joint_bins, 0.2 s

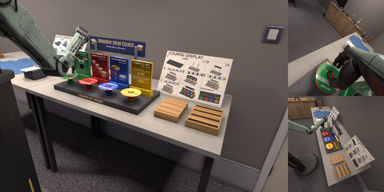R joints 7 37 79 36 -107 -71, 681 37 119, 0 -5 -100, 22 97 -5, 49, tips 19 22 148, 31 90 150, 8 90 149, -13 48 80. Torso joints 619. Base. Camera -493 -425 485, 91 -4 -41, -2 -100 4

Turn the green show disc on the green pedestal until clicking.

134 122 129 135 133 126 107 128 128 128 128 128 128 128 128 128 128 128 128 128 128 128 128
